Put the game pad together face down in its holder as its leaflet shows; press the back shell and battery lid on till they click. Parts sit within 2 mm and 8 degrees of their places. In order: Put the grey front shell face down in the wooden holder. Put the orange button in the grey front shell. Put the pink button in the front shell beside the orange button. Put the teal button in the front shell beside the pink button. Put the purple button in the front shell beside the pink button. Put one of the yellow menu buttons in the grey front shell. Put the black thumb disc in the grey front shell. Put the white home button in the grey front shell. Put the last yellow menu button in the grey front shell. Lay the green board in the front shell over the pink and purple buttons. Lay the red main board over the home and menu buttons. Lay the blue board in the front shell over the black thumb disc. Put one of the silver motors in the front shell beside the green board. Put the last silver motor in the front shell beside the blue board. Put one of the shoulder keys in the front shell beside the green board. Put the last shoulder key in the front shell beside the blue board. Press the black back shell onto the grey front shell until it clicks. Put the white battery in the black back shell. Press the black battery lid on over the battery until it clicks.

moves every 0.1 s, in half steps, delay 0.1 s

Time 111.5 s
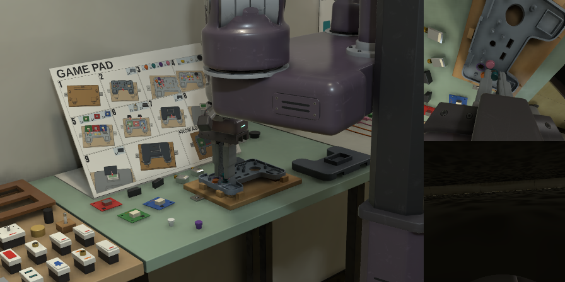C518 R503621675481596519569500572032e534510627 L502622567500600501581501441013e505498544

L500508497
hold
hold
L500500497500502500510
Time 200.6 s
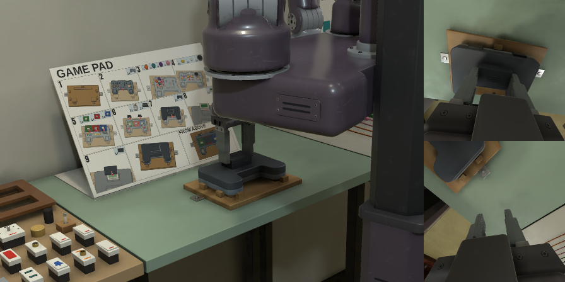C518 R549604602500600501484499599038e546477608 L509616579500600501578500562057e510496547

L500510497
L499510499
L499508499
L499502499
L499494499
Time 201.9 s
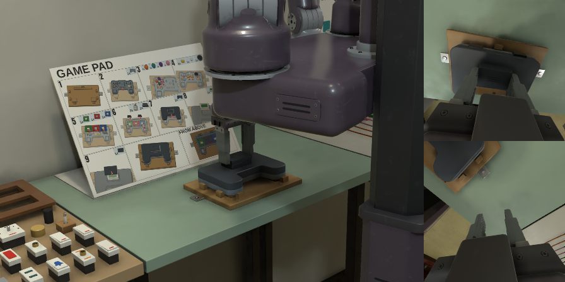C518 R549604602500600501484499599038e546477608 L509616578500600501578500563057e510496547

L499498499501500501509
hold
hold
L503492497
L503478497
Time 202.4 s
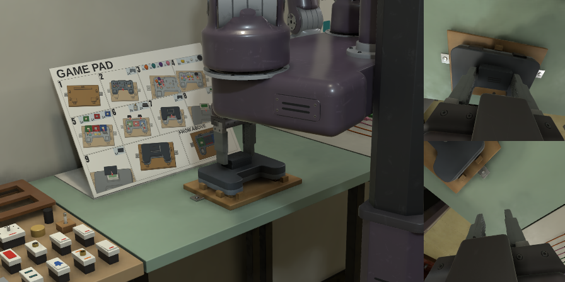C518 R549604602500600501484499599038e546477608 L509616579499600501578500563066e510496547

L496460487
L486440471
L477428450499500499514
L470422429
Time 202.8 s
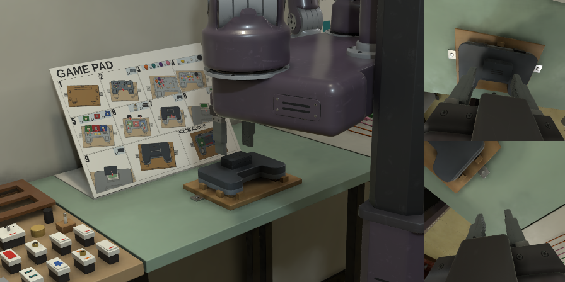C518 R549604603500600501484499599038e546477608 L508608576499600502578500563066e509489543

L469436424500500500500
L474462439
L485484462
L493496481
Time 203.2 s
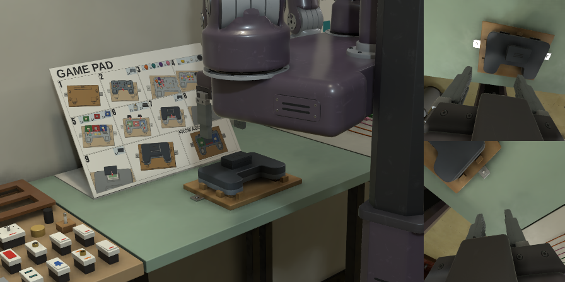C518 R549604602500600501484499599038e546477608 L502595563500600503578498563080e506475532

L499500493
hold
hold
hold
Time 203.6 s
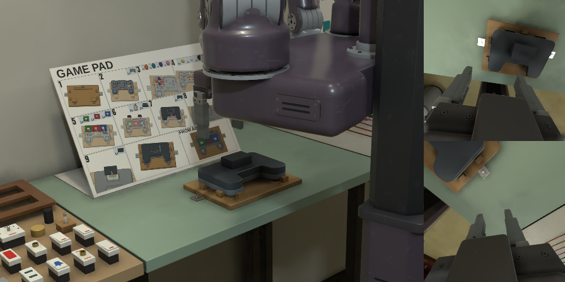C518 R549604602500600501484499599038e546477608 L501595561500600502578499563080e505474531

hold
hold
hold
hold
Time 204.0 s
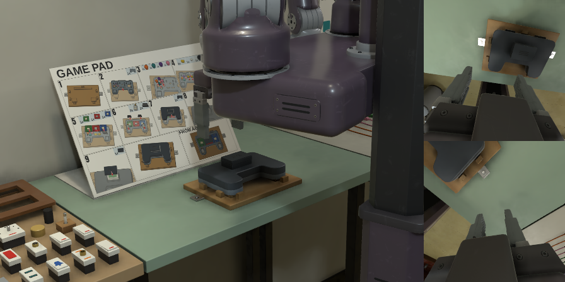C518 R549604602500600501484499599038e546477608 L501595561500600502578499563080e505474531

hold
hold
hold
hold
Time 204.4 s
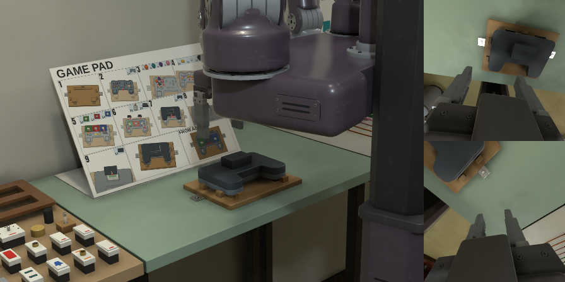C518 R549604602500600501484499599038e546477608 L501595561500600502578499563080e505474531

done
